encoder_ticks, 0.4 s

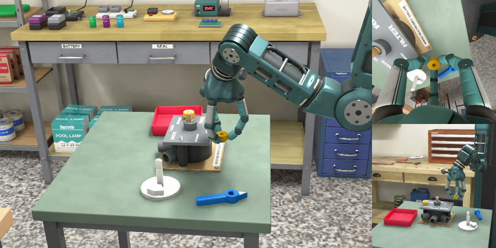R joints -15 3 120 -29 -94 -139, 418 35 965, 0 1 -100, -82 58 0, 23, tips 0 -19 152, 17 10 152, -18 10 152. Torso joints 789. Base. Camera -54 965 1485, 47 -77 -43, -86 -50 -4
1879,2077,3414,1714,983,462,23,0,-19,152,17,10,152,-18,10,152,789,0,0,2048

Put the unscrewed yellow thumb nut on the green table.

1845,1965,3362,1641,1033,679,8,0,-10,148,4,4,146,-4,2,145,789,0,0,2048
